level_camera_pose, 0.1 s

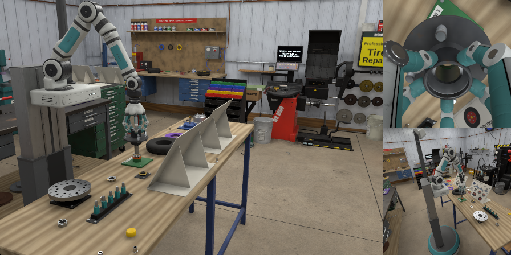R -296 480 1665, 0 100 0, 76 1 -65, 51, tips 0 -31 145, 31 -10 145, 20 28 146, -20 28 145, -31 -10 145. Base. Camera 670, 0 27 96, 100 -1 0
R426620666500600500576501435051t500500500i500500500m500500500r500500500l500500500 B500500500

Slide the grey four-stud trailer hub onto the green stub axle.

R426623666500600500576500435036t500540470i449517451m467454450r532456452l551516453
